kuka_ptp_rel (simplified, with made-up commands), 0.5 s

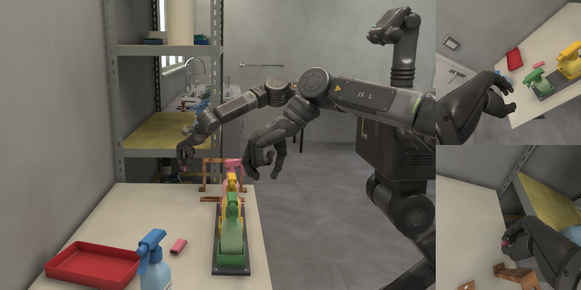R joints 99 23 -120 57 72 -59 85, 687 -260 106, 2 2 -100, 79 -62 0, 7, tips 15 34 124, 24 56 126, 6 56 125, -10 43 56, -22 42 51. L joints 136 75 -117 122 81 -72 48, 432 320 288, 0 0 -100, -100 1 0, 23, tips 15 -28 125, 24 -66 126, 6 -67 125, -10 -41 66, -21 -39 59. Torso joints 294. Base. Camera 514 1098 564, 3 -96 -26, -100 -3 0

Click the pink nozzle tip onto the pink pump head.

R: PTP_REL {A1 5.79, A2 17.47, A3 2.79, A4 42.43, A5 -27.08, A6 -3.32, A7 51.25}
R: GRIP(0.0)
L: PTP_REL {A1 -7.88, A2 -15.69, A3 1.00, A4 -3.71, A5 1.34, A6 12.78, A7 -1.80}
L: GRIP(2.2)
L: SET_thumb({thumb_x 0.1, thumb_y -7.3, thumb_z 0.1})
L: SET_index({index_x -0.6, index_y 10.6, index_z -0.2})
L: SET_middle({middle_x 0.0, middle_y 7.8, middle_z 0.1})
